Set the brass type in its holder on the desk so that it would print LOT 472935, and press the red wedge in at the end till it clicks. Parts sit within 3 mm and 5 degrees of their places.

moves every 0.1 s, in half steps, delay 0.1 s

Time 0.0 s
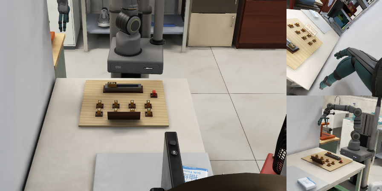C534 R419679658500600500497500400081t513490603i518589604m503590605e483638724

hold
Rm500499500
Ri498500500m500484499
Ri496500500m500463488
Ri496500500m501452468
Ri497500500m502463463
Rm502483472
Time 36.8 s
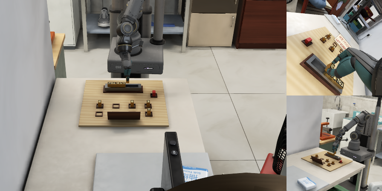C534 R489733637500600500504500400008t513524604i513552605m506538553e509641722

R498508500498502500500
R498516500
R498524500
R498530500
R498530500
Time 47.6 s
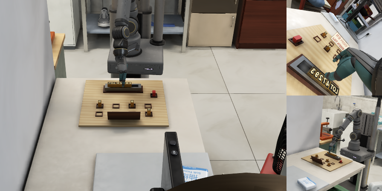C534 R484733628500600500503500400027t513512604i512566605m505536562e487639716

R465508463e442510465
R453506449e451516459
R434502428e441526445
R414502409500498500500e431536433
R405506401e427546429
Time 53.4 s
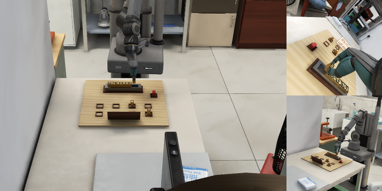C534 R496733637500600500504500400008t513524605i514552606m506538553e499639725

R498524500
R498528500
R498530500
R498526500
R496522499
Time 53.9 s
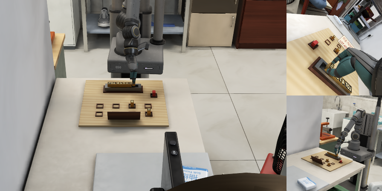C534 R496737637500600500504500400008t513524605i514552606m506538553e494638721

R496514499
R496510499
hold
hold
hold
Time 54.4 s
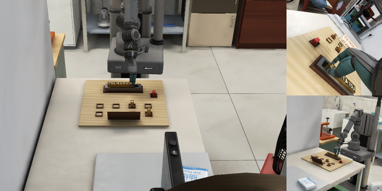C534 R495741637500600500504500400008t513524605i514552606m506538553e490638718

hold
R498502500t500506499i500494499
Rt499500500i500499500
R498504500t500499500i500501500
Rt500498500i500501500
Rt500498500i500502500
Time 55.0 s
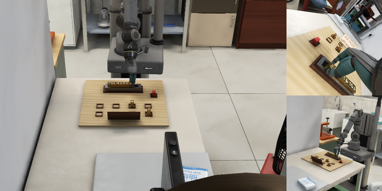C534 R495741637500600500504500400010t513523605i513553606m506538553e490638718

R498498498t500497500i500503500
R498488500t500492500i500511499m500499503
R503474496t500490500i500516499m500500505
R520460489t500493500i500511500m500500505
R539456479i500505500m500500505
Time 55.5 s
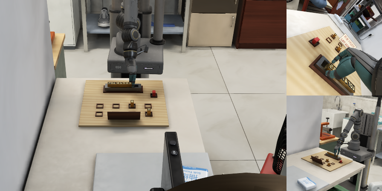C534 R495740637500600500504500400021t513516605i513562605m506537555e491638719

R568466465i499500500m500500504
R591482457500500500500i499499500m500499504
R602498450
R600510454
R580520463
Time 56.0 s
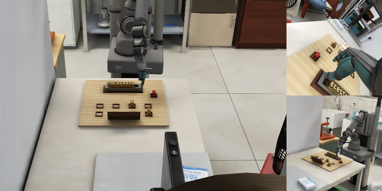C534 R508734631499600499503499400027t513512605i513567605m506536562e506640720

R556526476
R530524486
R513516494
R502510498
hold
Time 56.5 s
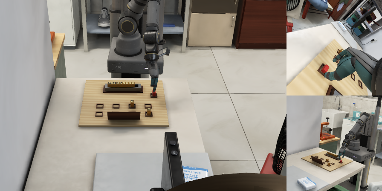C534 R519738626499600500503500400027t513512605i512567605m506536562e514644715

R498502500
hold
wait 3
R500508500t499505500i500495500
R500518500502500498500
R500524500t500505500i500494500
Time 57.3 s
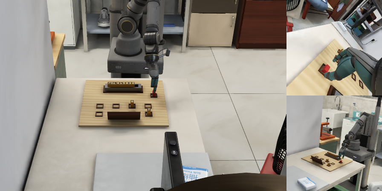C534 R519739626500600500504500400026t513513605i512566606m506536562e514644714

R498524500t500505500i500494500
R498520500t500505500i500494500
R498516500t500505500i500494500
Rt500505500i500494500
R500506500t500505500i500494500
